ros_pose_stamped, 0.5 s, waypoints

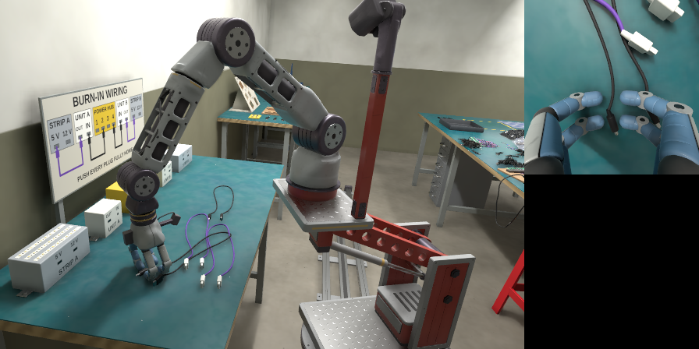R 779 223 -1, -8 -5 -100, -46 89 -1, 21, tips 18 -18 130, 18 19 130, -18 18 130, -18 -19 130. Base. Camera 728 1077 570, -23 -91 -34, -97 23 6
pose: {position: {x: 0.7792, y: 0.2232, z: -0.0012}, orientation: {x: 0.234, y: -0.971, z: 0.014, w: 0.046}}
gripper: {position: 0.0211}
thumb: {thumb_x: 0.0184, thumb_y: -0.0185, thumb_z: 0.1304}
index: {index_x: 0.0184, index_y: 0.0186, index_z: 0.1303}
middle: {middle_x: -0.0184, middle_y: 0.0184, middle_z: 0.1299}
ring: {ring_x: -0.0184, ring_y: -0.0186, ring_z: 0.1300}
base: {forward: 0.0000, left: 0.0000, turn_left: 0.000}

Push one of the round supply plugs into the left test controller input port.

pose: {position: {x: 0.7790, y: 0.2230, z: -0.0031}, orientation: {x: 0.234, y: -0.971, z: 0.015, w: 0.048}}
gripper: {position: 0.0048}
thumb: {thumb_x: 0.0184, thumb_y: -0.0112, thumb_z: 0.1304}
index: {index_x: 0.0184, index_y: 0.0088, index_z: 0.1304}
middle: {middle_x: -0.0184, middle_y: 0.0107, middle_z: 0.1303}
ring: {ring_x: -0.0184, ring_y: -0.0112, ring_z: 0.1301}
base: {forward: -0.0001, left: -0.0001, turn_left: 0.000}
